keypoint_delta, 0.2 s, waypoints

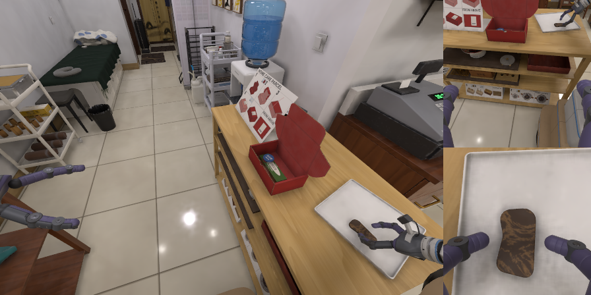R 501 622 249, -30 74 60, 90 0 45, 57, tips 0 -37 137, 0 36 137. L -309 320 206, 79 47 39, 44 -1 -90, 126, tips 0 75 146, 0 -74 147. Base. Camera 654, 0 68 73, 100 0 0

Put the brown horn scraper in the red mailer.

R496518506496501498505501502t500500500i500501500 L500500500500500500500500500 B500500500
